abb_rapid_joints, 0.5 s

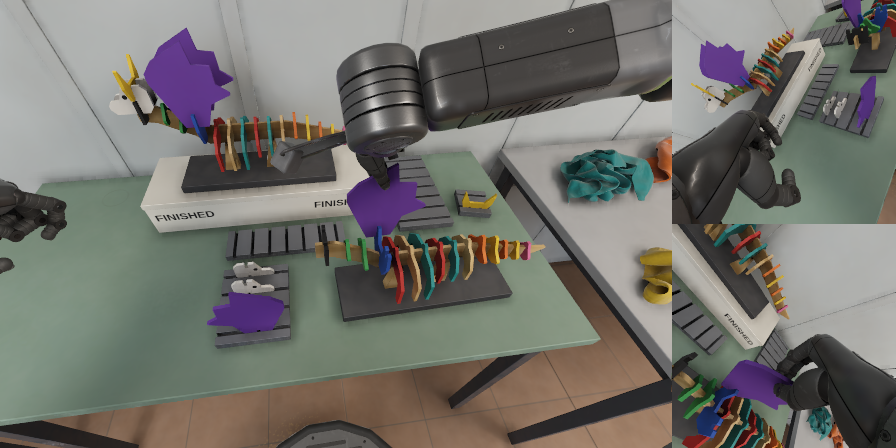R joints 121 31 -107 121 70 -91 79, 436 -131 1085, 5 -35 -93, 100 5 3, 0, tips 14 39 124, 23 55 125, 7 54 125, -10 43 56, -22 42 51. L joints 42 93 -23 125 102 -65 0, 355 329 1086, 0 0 -100, -82 57 0, 22, tips 17 -21 106, 17 -72 108, 6 -44 74, -10 -40 66, -21 -39 59. Torso joints 311. Base. Head -8 47. Camera 82 -9 1400, 65 -9 -75, -14 -99 1
T_ROB_R: MoveAbsJ [121.4,31.2,-106.9,121.1,70.3,-90.5,78.7], vmax, fine, tool0;
T_ROB_R: g_MoveTo 0.2;
T_ROB_R: Set_thumb [14.1,39.3,124.2];
T_ROB_R: Set_index [23.1,54.6,124.9];
T_ROB_R: Set_middle [7.1,54.5,125.3];
T_ROB_R: Set_ring [-9.9,42.9,56.1];
T_ROB_R: Set_little [-21.9,41.9,50.7];
T_ROB_L: MoveAbsJ [42.3,93.4,-23.4,125.2,102.2,-65.5,0.1], vmax, fine, tool0;
T_ROB_L: g_MoveTo 21.7;
T_ROB_L: Set_thumb [16.6,-21.1,106.3];
T_ROB_L: Set_index [16.6,-72.1,107.6];
T_ROB_L: Set_middle [6.2,-43.5,74.1];
T_ROB_L: Set_ring [-9.6,-40.1,65.7];
T_ROB_L: Set_little [-21.2,-39.1,59.5];
Set_torso [311.3];
Set_base [0.0,0.0,0.0];
Set_head [-7.9,47.3];

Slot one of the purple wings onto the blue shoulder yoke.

T_ROB_R: MoveAbsJ [121.4,31.8,-106.4,121.1,70.9,-90.3,78.8], vmax, fine, tool0;
T_ROB_R: g_MoveTo 5.3;
T_ROB_R: Set_thumb [14.0,36.4,123.8];
T_ROB_R: Set_index [23.3,57.1,125.2];
T_ROB_R: Set_middle [7.1,56.9,125.7];
T_ROB_R: Set_ring [-10.0,43.2,56.0];
T_ROB_R: Set_little [-21.5,42.0,50.6];
T_ROB_L: g_MoveTo 22.0;
T_ROB_L: Set_thumb [16.5,-21.2,106.2];
T_ROB_L: Set_index [16.7,-72.2,107.6];
T_ROB_L: Set_middle [6.2,-43.6,73.6];
T_ROB_L: Set_ring [-9.5,-39.7,65.1];
T_ROB_L: Set_little [-21.4,-39.5,58.7];
Set_base [0.1,-0.3,0.0];
Set_head [-8.0,47.4];
